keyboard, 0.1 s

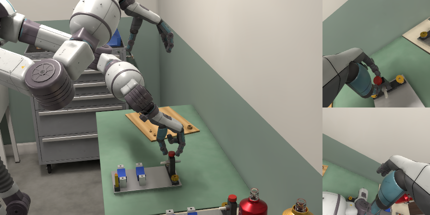R -51 369 1521, 0 100 0, 100 0 3, 119, tips 21 -14 152, 30 130 154, 6 130 155. L 28 774 1481, 1 100 0, -98 1 -18, 11, tips 12 -36 153, 32 -80 155, 9 -55 88. Camera 892, -1 37 93, 100 2 0

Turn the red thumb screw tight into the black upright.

L> thumb 1 -3 0 index 0 4 -1
